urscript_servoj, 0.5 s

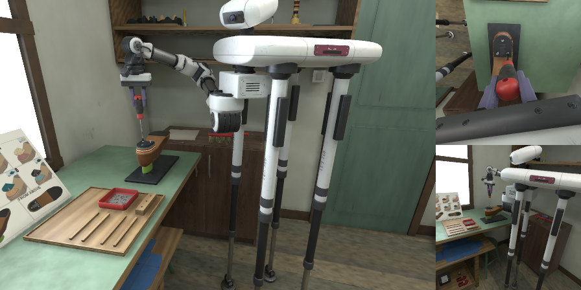R joints 93 112 -61 113 -59 107 -46, 560 -187 328, -1 -4 -100, 97 -23 -1, 31. Torso joints 656. Base. Camera 567 874 521, -30 -89 -35, -95 31 2
servoj([1.6208, 1.9541, -1.0618, 1.9798, -1.0239, 1.8722, -0.8018])
rq_move(182)
set_torso([0.656])
set_base([0.000, 0.000, 0.0000])

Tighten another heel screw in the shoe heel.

servoj([1.6275, 1.9676, -1.0883, 1.9636, -0.9893, 1.8639, 0.4151])
rq_move(203)
set_torso([0.657])
set_base([0.000, 0.000, -0.0001])
